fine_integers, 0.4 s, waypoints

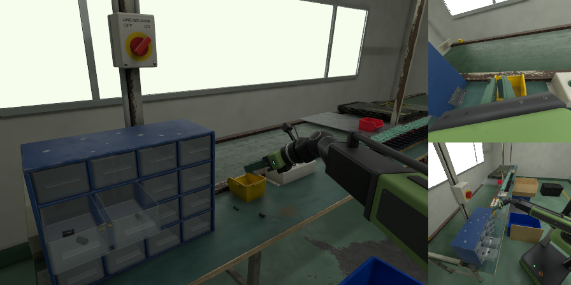R 418 -748 118, 74 -42 -52, -50 -86 -1, 16. Camera 401 89 493, 16 -93 -33, -99 -17 0
41814,-74785,11804,24501,-6678,13905,1588

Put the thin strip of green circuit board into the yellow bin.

42997,-77481,7716,24645,-9570,10931,4
